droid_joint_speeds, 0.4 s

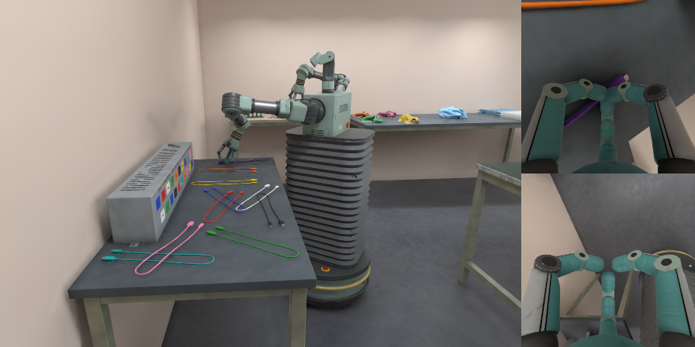R joints 148 71 -120 119 -121 116 24, 419 -411 269, 35 -13 -93, -87 32 -37, 13, tips 0 -14 133, 12 7 133, -12 7 133. L joints 104 44 -126 118 -147 95 102, 498 315 10, 32 38 -87, 56 67 49, 0, tips 0 3 131, 8 -5 132, -7 -5 132. Torso joints 272. Base. Camera -593 1687 487, 50 -81 -30, -85 -52 -2

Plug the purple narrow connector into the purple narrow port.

[0.00, 0.00, 0.00, 0.00, 0.00, 0.00, 0.00, 0.91, 0.000, 0.000, 0.000, 0.000, 0.000, 0.000, 0.000, 0.000, 0.000, 0.02, 0.00, 0.00, 0.01, 0.01, 0.01, -0.01, 0.88, 0.000, 0.000, 0.000, 0.000, 0.000, 0.000, 0.000, 0.000, 0.000, 0.000, 0.000, 0.000, 0.000]
